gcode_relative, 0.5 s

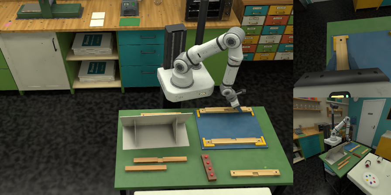R 310 338 62, 12 56 -82, 98 -21 0, 35. Base. Camera 1459 -579 1470, -70 16 -70, 23 97 -1

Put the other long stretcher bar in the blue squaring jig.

G91 G1 X-0.3 Y0.7 Z-1.5 A-0.3 B-0.2 C0.2 S20.3
